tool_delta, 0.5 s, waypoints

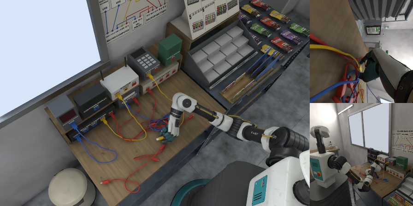R 93 1124 450, -66 71 -25, 35 0 -94, 15, tips 15 26 124, 15 68 126, 6 43 74, -10 40 66, -21 39 60. Base. Camera 1967, 4 86 51, 100 -5 0

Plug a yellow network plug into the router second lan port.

R501500501500500500490t500507500i501491500m500500500r500500499l500500500 B500500500
